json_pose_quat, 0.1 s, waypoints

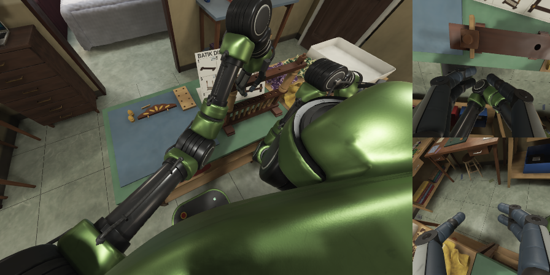R 148 -658 279, -62 -44 -65, -37 89 -25, 58, tips 0 -38 145, 12 37 147, -12 37 147. L 388 -345 308, 0 0 -100, -1 -100 0, 18, tips 0 18 146, 12 -17 147, -12 -17 146. Base. Head -26 61. Camera 92 -32 673, 43 -21 -88, -43 -90 0
{"right": {"position": [0.148, -0.658, 0.279], "rotation": [0.372, 0.126, -0.900, 0.192], "gripper": 0.058, "thumb": [0.000, -0.038, 0.145], "index": [0.012, 0.037, 0.147], "middle": [-0.012, 0.037, 0.147]}, "left": {"position": [0.388, -0.345, 0.308], "rotation": [0.002, -1.000, 0.004, 0.000], "gripper": 0.018, "thumb": [0.000, 0.018, 0.146], "index": [0.012, -0.017, 0.147], "middle": [-0.012, -0.017, 0.146]}, "base": [0.000, 0.000, 0.000], "head": [-0.449, 1.067]}

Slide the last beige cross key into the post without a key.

{"right": {"position": [0.167, -0.655, 0.285], "rotation": [0.391, 0.172, -0.883, 0.195], "gripper": 0.047, "thumb": [0.000, -0.030, 0.146], "index": [0.012, 0.029, 0.147], "middle": [-0.012, 0.029, 0.147]}, "left": {"position": [0.382, -0.344, 0.327], "rotation": [0.002, -1.000, 0.004, 0.004], "thumb": [0.000, 0.019, 0.146]}, "base": [-0.001, -0.001, 0.000], "head": [-0.447, 1.067]}
